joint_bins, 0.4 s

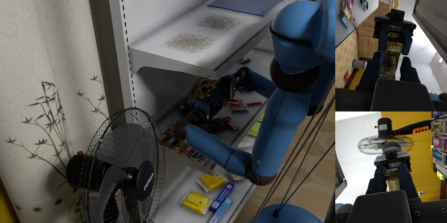R joints 15 0 95 91 -97 5, 455 -85 874, 13 99 0, 1 0 -100, 27. L joints -9 2 93 89 -87 5, 424 -64 874, -10 -100 -1, -1 -1 100, 37. Torso joints 581. Base. Camera -126 999 1669, 49 -65 -57, -82 -57 -5

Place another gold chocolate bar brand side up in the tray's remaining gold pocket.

128 128 128 128 128 128 46 128 128 127 128 128 128 57 128 128 128 128
